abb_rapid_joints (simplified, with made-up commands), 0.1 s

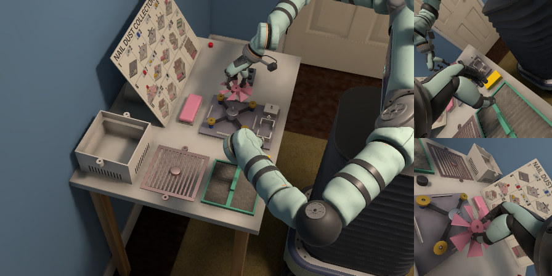R joints 74 47 -72 107 68 -75 79, 516 -58 106, -4 -2 -100, 91 42 -5, 15, tips 13 20 105, 13 58 106, 5 37 54. L joints 54 76 -60 114 126 -63 -42, 401 207 97, 0 0 -100, 10 99 0, 33, tips 13 -16 104, 20 -62 105, 6 -62 105. Torso joints 221. Base. Camera 324 983 1166, 16 -60 -78, -96 -27 1
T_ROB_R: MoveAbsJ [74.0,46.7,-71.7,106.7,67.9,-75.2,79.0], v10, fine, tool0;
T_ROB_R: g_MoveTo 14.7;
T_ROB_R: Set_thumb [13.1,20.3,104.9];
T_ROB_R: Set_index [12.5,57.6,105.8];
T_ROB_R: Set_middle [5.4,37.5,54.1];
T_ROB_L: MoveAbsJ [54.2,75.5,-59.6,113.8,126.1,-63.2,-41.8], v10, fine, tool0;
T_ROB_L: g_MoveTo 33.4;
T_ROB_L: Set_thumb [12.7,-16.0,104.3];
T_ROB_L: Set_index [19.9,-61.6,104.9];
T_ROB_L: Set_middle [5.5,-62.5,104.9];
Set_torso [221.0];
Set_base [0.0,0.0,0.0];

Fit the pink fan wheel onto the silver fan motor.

T_ROB_R: MoveAbsJ [75.6,40.2,-72.4,102.7,68.4,-75.9,78.1], v300, fine, tool0;
T_ROB_R: g_MoveTo 0.3;
T_ROB_R: Set_thumb [13.0,29.2,102.9];
T_ROB_R: Set_index [13.7,49.4,103.8];
T_ROB_R: Set_middle [5.4,37.5,54.2];
T_ROB_L: Set_thumb [13.1,-15.3,103.8];
T_ROB_L: Set_middle [5.5,-62.9,104.8];
Set_base [0.1,0.0,0.0];
